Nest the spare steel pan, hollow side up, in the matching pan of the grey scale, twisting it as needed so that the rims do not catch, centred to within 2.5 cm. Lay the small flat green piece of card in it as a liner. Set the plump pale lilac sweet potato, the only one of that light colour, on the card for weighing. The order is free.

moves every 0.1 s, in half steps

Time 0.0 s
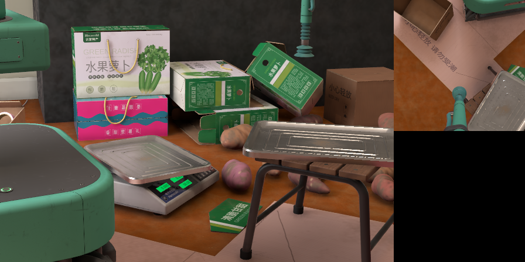C516 R541544518500600500454500589040e460416527

R500498500
R503500507
R506504517
R511512534
R519518551
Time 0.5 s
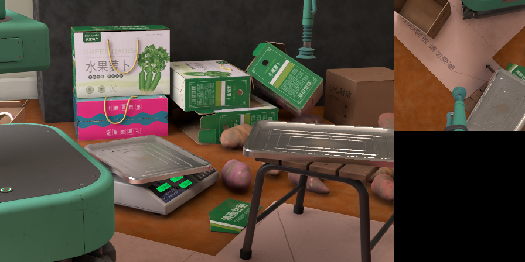C516 R543547524500600500454500589040e462417528

R526522565
R532526578
R533530586
R534532588
R534534588
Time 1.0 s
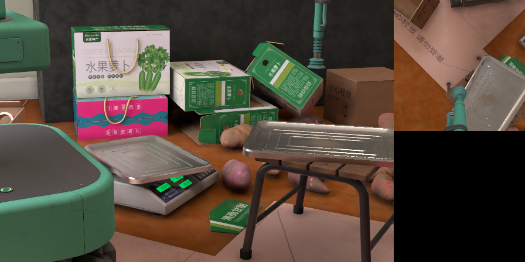C516 R552555546499600499454500589040e470426539

R533536586
R533536586
R535536585
R534538583
R531542582
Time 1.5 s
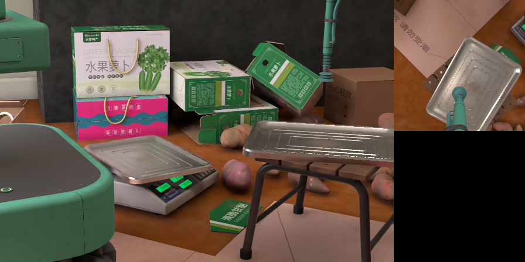C516 R561566570499600499454500589040e479440551

R527542573
R524540562
R517534543
R508528523
R504514509
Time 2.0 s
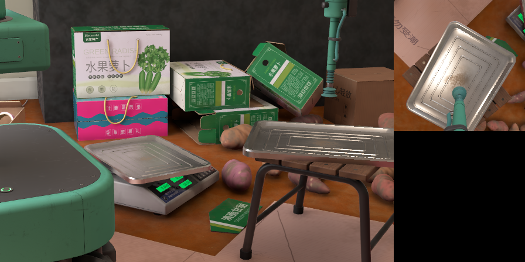C516 R565576582499600500454500589040e484454559

R502504504
hold
hold
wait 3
R499494498
hold
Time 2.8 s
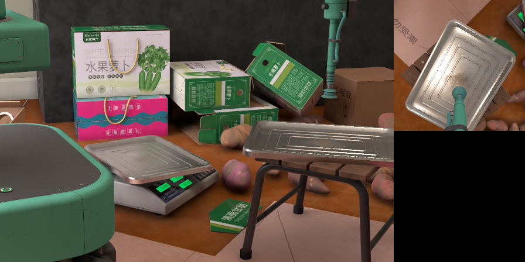C516 R566576582500600500454500589040e484454559

hold
hold
R500512500500500500460
R500530500
R497556499
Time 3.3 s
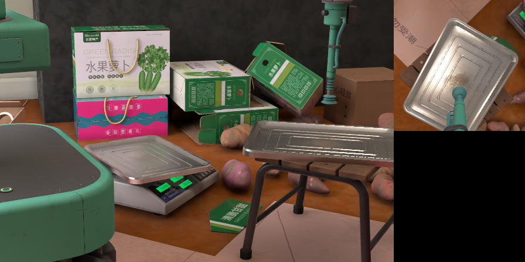C516 R566581582500600500454500589040e485457559

R497572499
R497578499
R500570500
R500556500
R500540500
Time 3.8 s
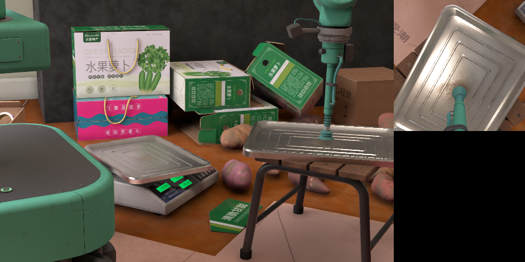C516 R565600582499600500454500589000e488470560

R500530500
R500524500
R499518498
hold
R495508498
R495496498
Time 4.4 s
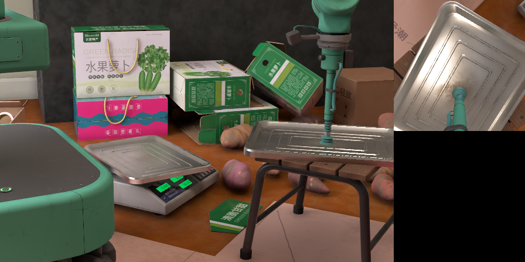C516 R566602582500600500454500589000e488473560

R497480499
R500462500
R503442501
R503436501
R503446501
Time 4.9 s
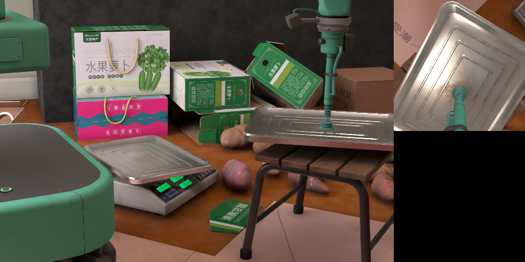C516 R565592582500600500454500589000e487465560

R500464500
R500482500
R500492500
hold
hold
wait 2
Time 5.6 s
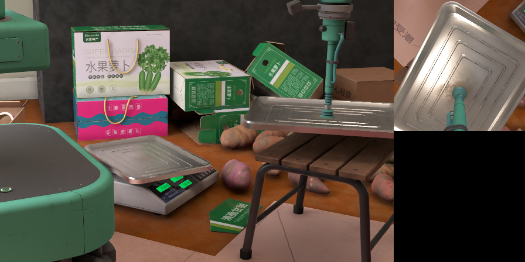C516 R565587582500600500454500589000e486462560

R502500499
hold
hold
hold
R491492509
R478486519
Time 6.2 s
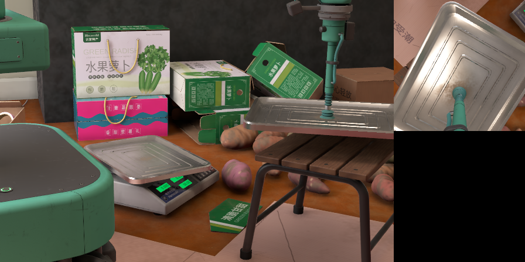C516 R565587583500600500454500589000e486461560

R462478533500502500500
R446474545500504500500
R434476557500508500500
R425478566501512502500
R417486569499514503500
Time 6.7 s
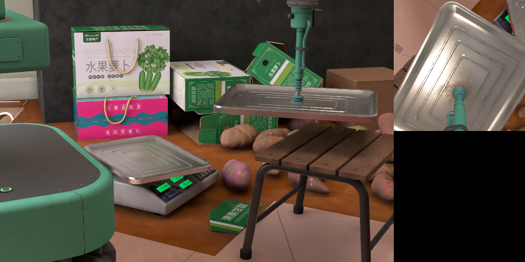C516 R549582596501600500460500592000e477448567

R417492569499518503500
R417500569501520502500
R419504568503520501500
R417508569501518502500
R419512568501518502500
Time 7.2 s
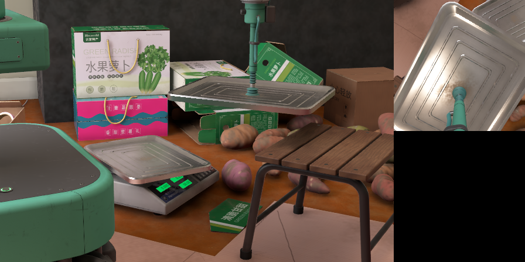C516 R526582615500600500478500597000e466441578

R418518566501520502500
R420522566501520502500
R421526567501520502500
R423530567500520500500
R422534565500520500500
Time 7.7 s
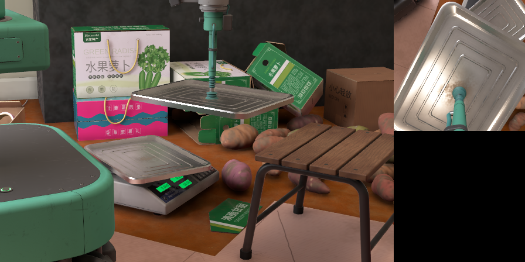C516 R504590634500600499498501600000e456442590

R424536564503520501500
R426540563503518501500
R427544562503518501500
R428548560501520502500
R428552558501520502500
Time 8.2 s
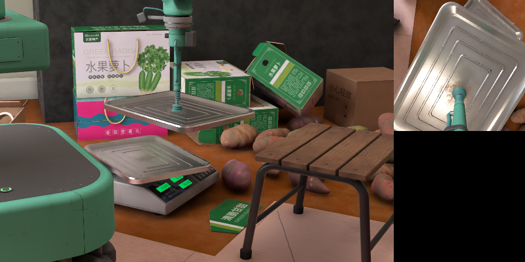C516 R483602651500600499518501598000e447451603

R431556556502518499500
R435562554502516499500
R439570550503512501500
R448574544503508501500
R464574532502506499500
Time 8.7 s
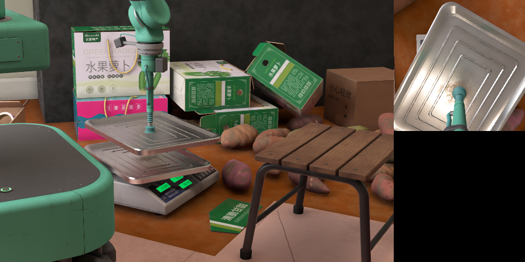C516 R466621665500600499532501595000e438468614

R479568521
R491552509
R497536503
R501526502
R501520497
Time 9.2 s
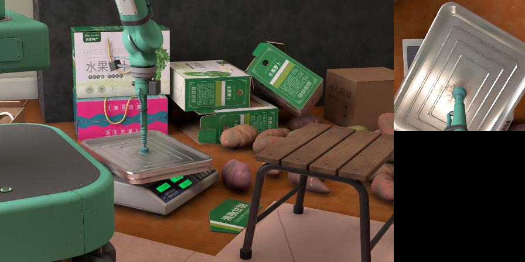C516 R463635668500600500533500594000e437481618

R501510497
hold
hold
R498506496498500501530
R498498496
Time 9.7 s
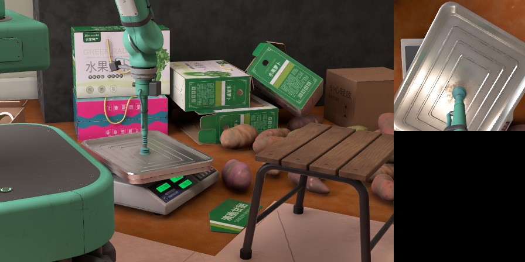C516 R463635668500600500533500594000e437481618

R498490496500500500500
R499480498
R504466498
R507458490
R524448480
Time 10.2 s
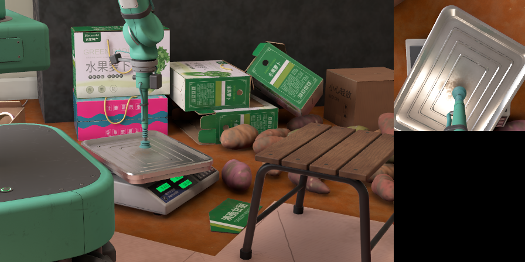C516 R463629667500600500533500594040e437475616

R544440466
R563440455
R572446447
R579456442
R580464439
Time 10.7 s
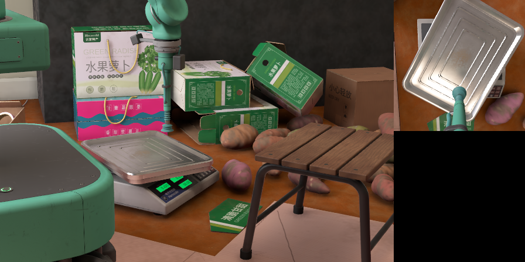C516 R481615655500600501533499594040e447461607

R583474437
R585484436
R586496438
R584508439
R581526441
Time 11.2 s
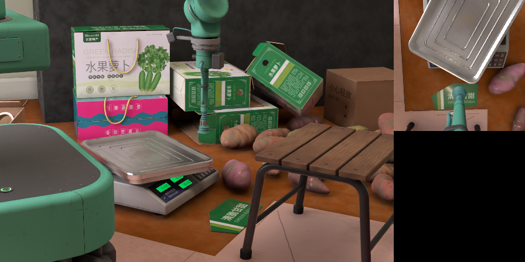C516 R504612638500600500533500594040e460461596

R575546443
R562566454e544564482
R548580465e539572489
R529584478
R516574488
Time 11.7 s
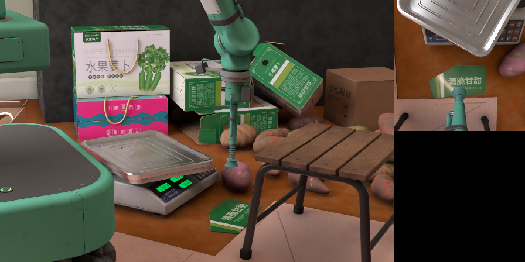C516 R519631627499600500533501594040e472479591

R509552496
R501536497
R500516500
R500504500
hold
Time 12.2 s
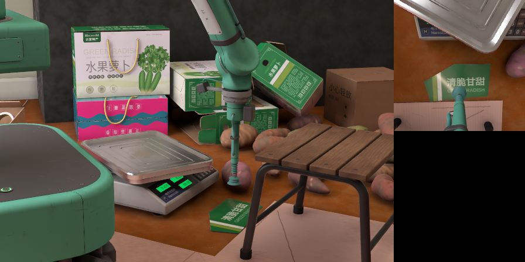C516 R520640626500600500533500594040e472488591

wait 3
R498496501
hold
R500496500
hold
hold
R500510500500500500460
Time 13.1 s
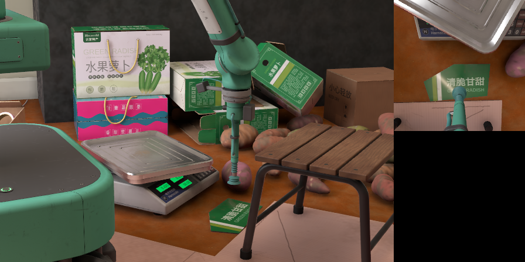C516 R520640626500600500533500594040e472488591

R500524500
R498544501
R500558500
R500564500
R500560500
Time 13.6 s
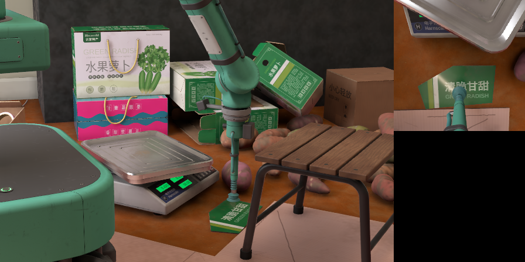C516 R520653626500600499533501594000e472501591

R500548500
R500536500
R500526500
R500522500
R500518500
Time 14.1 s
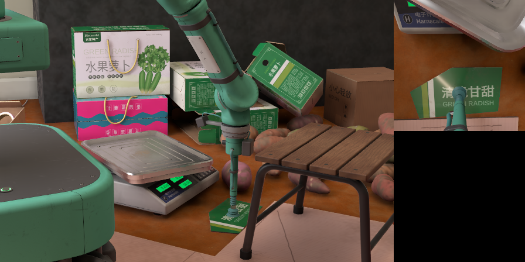C516 R520662626500600500533500594000e471511590

R500514500
R500506500
R500496500
R500482500
R501464502
